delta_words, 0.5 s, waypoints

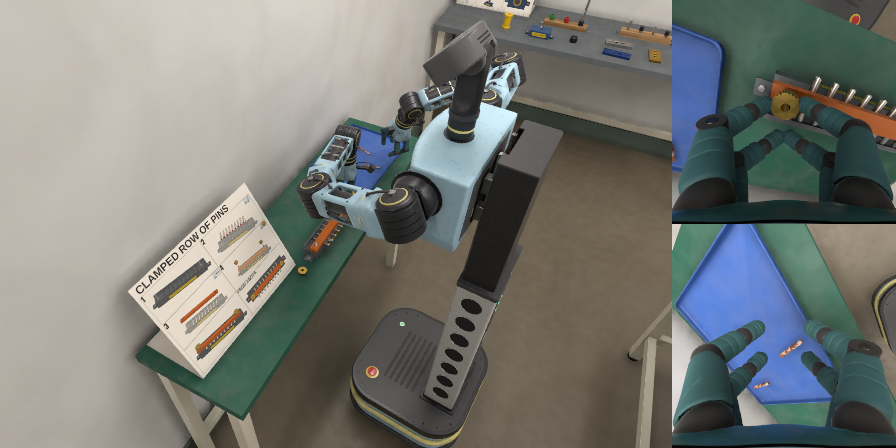R 206 1044 1399, -18 94 29, 42 34 -84, 36, tips 19 -26 131, 19 26 131, -19 26 131, -19 -26 131. L 39 1072 1185, 0 100 0, -17 0 -98, 21, tips 18 20 130, 19 -18 130, -19 -6 127, -19 6 127. Base. Camera 1134, 0 72 70, 100 -1 0

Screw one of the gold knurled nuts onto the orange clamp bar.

R up 1 tipaway 0 open 1i500500500m500500500r500500500 L right 17 away 15 cw 75 close 15t500488496i500519493m500507497r500493497 B500499500
